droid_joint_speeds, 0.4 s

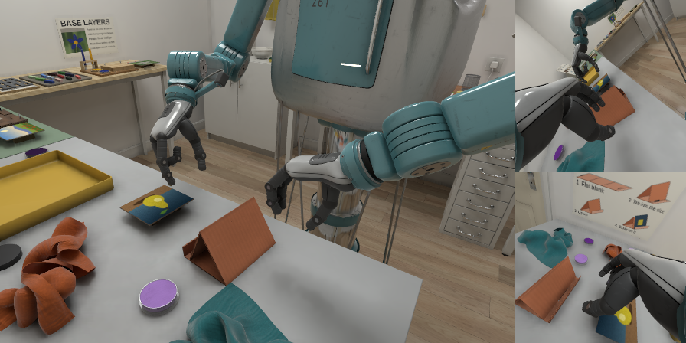R joints 7 26 -27 111 27 -58 35, 415 -113 126, -4 42 -91, 99 10 0, 40, tips 16 9 124, 15 85 126, 6 44 74. L joints 67 51 -108 104 112 -15 -59, 363 118 121, 5 -23 -97, -20 95 -23, 42, tips 14 -18 124, 21 -75 125, 5 -75 126. Torso joints 441. Base. Camera 715 365 420, -64 -61 -47, -70 71 2

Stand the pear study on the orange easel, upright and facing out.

[0.00, 0.00, 0.00, 0.01, -0.01, -0.01, 0.00, 0.58, 0.000, 0.000, 0.000, 0.000, 0.000, 0.000, 0.000, 0.000, 0.000, 0.03, 0.06, -0.04, 0.04, 0.12, 0.01, -0.13, 0.55, 0.000, 0.000, 0.000, 0.000, 0.000, 0.000, 0.000, 0.000, 0.000, -0.001, 0.000, 0.000, 0.000]
